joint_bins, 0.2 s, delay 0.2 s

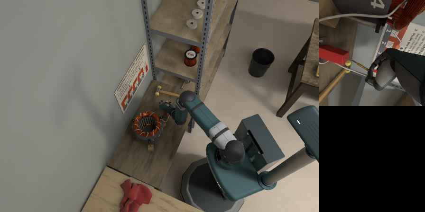R joints 76 82 95 -70 -68, 188 -600 916, -37 -82 -45, 88 -46 11, 0, tips 18 35 107, 19 50 108, 7 44 67. Torso joints 867. Base. Camera 443 246 2517, -11 -46 -88, -94 35 -6

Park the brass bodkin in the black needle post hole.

127 130 128 125 122 2 128 128 128 128 128 128 128 128 128 128 128 128 128
